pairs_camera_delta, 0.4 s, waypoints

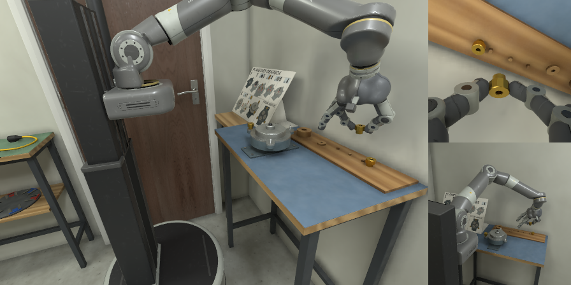R 436 -52 617, 38 69 62, -67 -26 70, 21, tips 0 -24 175, 30 98 175, 0 20 177, -30 98 174. Camera 372, -7 -91 -41

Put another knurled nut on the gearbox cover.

position x=-57 y=-28 z=+70 rotation rx=-0.2 ry=-2.4 rz=-0.5 grip=-15 thumb thumb_x=+0 thumb_y=+7 thumb_z=-2 index index_x=+0 index_y=-3 index_z=+2 middle middle_x=+0 middle_y=-12 middle_z=-4 ring ring_x=+0 ring_y=-4 ring_z=+2
